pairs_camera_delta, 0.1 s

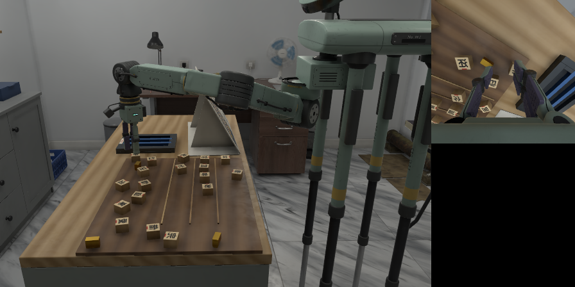R -275 9 1205, -1 94 35, -52 -31 80, 42. Base. Camera 508, 0 -94 -35

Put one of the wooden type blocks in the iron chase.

position x=+2 y=+20 z=-52 rotation rx=-0.3 ry=-6.7 rz=-2.6 | base forward=+0 left=+0 turn_left=+0.0
